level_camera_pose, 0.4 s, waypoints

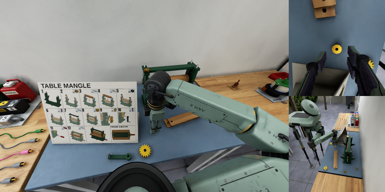R 45 441 267, 0 100 0, 19 0 -98, 46. Base. Camera 513, 0 68 73, 100 0 0
R511610317500600500519500402046 B500500500

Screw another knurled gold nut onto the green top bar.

R511622317501600500520500402046
